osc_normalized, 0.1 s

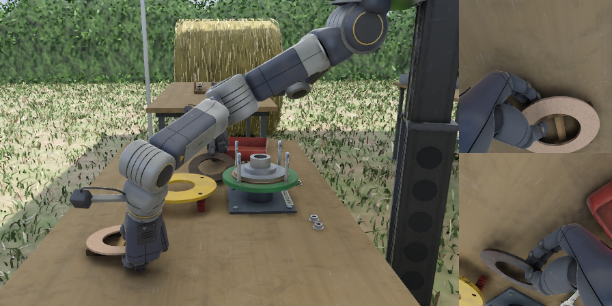R 499 -55 56, -31 92 -24, 8 -23 -97, 0, tips 15 40 124, 24 54 125, 8 53 125, -10 42 56, -22 42 51. L 481 513 34, 60 -64 -47, 33 -34 88, 18, tips 15 -31 124, 24 -63 125, 7 -64 126, -10 -40 66, -21 -39 59. Base. Camera 92 1125 424, 27 -92 -28, -96 -28 -1

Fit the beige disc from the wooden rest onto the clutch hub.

[0.001, 0.001, -0.010, -0.057, -0.015, 0.000, 1.00, -0.013, -0.081, 0.044, 0.012, 0.042, 0.021, 0.001, 0.035, 0.022, 0.000, 0.000, 0.000, 0.000, 0.000, 0.000, 0.002, 0.004, 0.003, -0.028, -0.041, 0.000, 0.79, -0.002, -0.034, -0.005, 0.000, 0.030, 0.001, 0.000, 0.031, -0.006, 0.000, 0.000, 0.000, 0.000, 0.000, 0.000, 0.000, 0.000, 0.000]
